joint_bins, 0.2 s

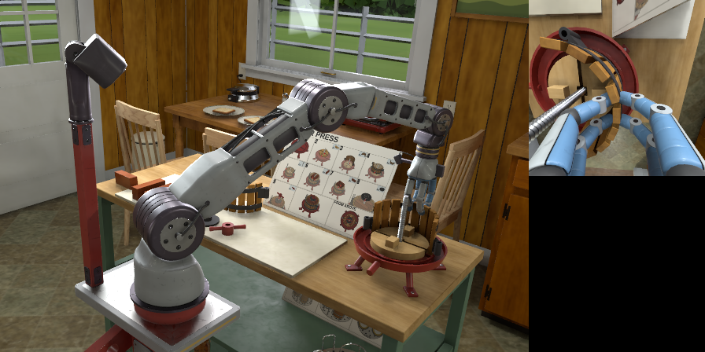R joints 22 52 54 -2 77 -23, 962 -272 162, -6 -1 -100, 100 3 -6, 2, tips 18 -9 146, 18 8 145, -18 8 145, -18 -11 146. Torso joints 371. Base. Camera -370 -794 759, 73 59 -36, 64 -77 4

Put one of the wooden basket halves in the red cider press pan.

127 133 120 127 135 129 0 128 128 128 128 128 128 128 128 128 128 128 128 128 128 128 128
